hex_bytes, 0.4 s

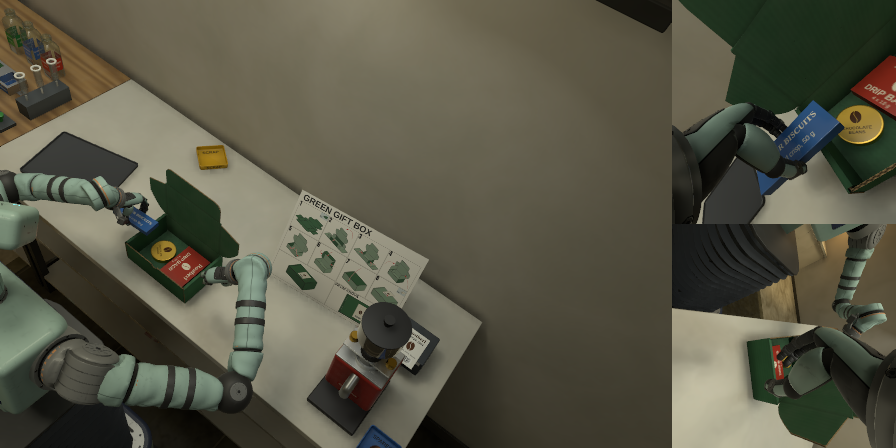R -73 1295 795, 6 93 36, -100 3 8, 30, tips 12 18 104, 18 61 106, 4 61 105. L -341 1330 1012, 0 100 0, -53 0 -85, 45, tips 13 -10 105, 17 -67 105, 3 -67 105. Base. Camera 2316, 15 77 62, 98 -19 0

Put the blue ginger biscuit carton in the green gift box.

8027FB8018008008009E6800800800800800800800800800CFD7B28518038068A4A1A800800800800800800800800800800800800
